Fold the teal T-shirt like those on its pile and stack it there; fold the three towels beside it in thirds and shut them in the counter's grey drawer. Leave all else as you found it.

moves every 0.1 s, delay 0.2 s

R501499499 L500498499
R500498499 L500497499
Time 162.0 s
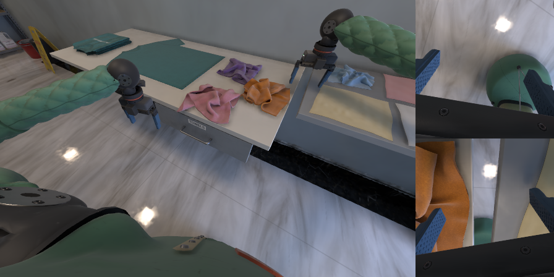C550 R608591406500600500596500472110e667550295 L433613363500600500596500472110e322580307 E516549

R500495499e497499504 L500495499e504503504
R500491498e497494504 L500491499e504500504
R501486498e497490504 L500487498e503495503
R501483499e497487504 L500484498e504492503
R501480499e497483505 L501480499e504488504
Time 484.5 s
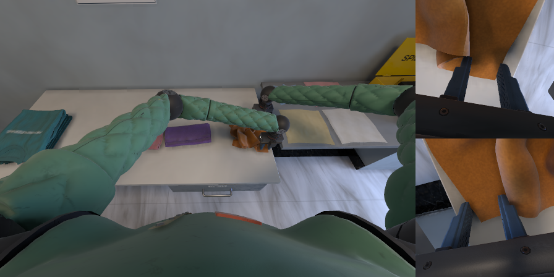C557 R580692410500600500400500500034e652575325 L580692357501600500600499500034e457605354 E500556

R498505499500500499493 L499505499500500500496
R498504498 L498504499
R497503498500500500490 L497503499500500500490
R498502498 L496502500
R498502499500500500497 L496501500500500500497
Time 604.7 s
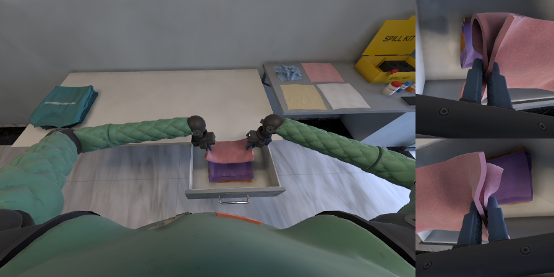C557 R554682351472596500596528500009e670612278 L501683349527596499596473496008e362621321 E500556

R510532484500499500500 L508532484
R507534488 L505534488e509515494
R504534491 L502536492
R502531494 L501533495
R500527496 L499529497
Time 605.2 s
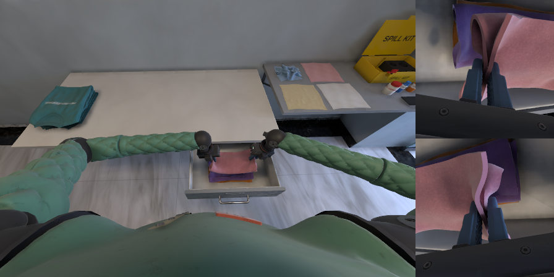C557 R560698342472596500596528500009e673611270 L506698340527596499596473496008e368631318 E500556

R499523498 L498523498
R500517499 L498518500
R500513499 L498514499
R500506499 L498507500
hold
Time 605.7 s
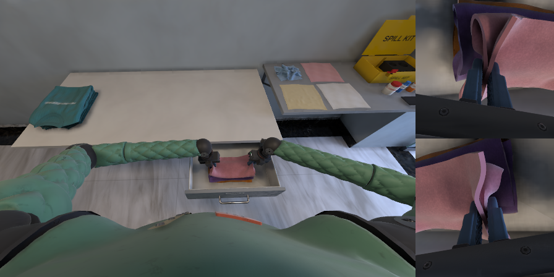C557 R561711341472596500596528500009e670617268 L507711339528596499596472496008e370636314 E500556

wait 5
R499500499 L498500499
R499502499 L498501499
R498504499500500499500 L498502499
R498504499 L497502499e501498503
R499504499 L498503499
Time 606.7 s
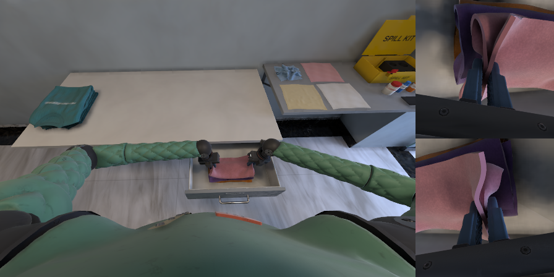C557 R560713341472596500596528500009e670618268 L507713339527596499596473496008e370637313 E500556

R500504499 L498504499
R500505499 L499505499
R499505499 L499505500
R499504499 L499505500
R499504499 L499505499
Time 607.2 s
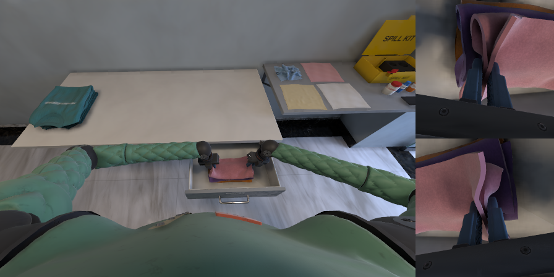C557 R560716341472596500596528500009e669620268 L506716339528596499596472496008e371637313 E500556

R500504500 L499504499
R500505500 L499504499
R500505500 L499505499
R499504499 L499505499
R499504499 L499505499
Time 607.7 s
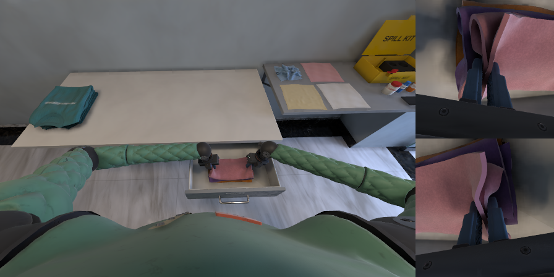C557 R560719341472596500596528500009e668621268 L506719339527596499596473496008e371638313 E500556

R499504499 L499505499
R499504499e497502505 L500505499
R499504499 L500504499
R500503500 L499503499
R500503499 L499503499
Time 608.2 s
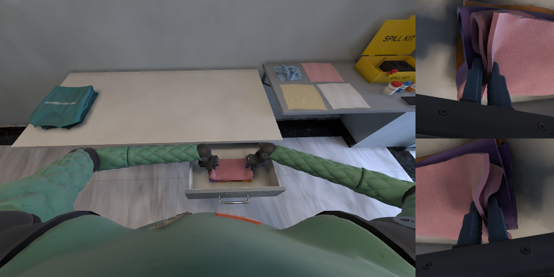C557 R560722341472596500596528500009e667623269 L506722339527596499596473496008e372640312 E500556

R500502499 L499502500
hold
hold
L499499499
hold
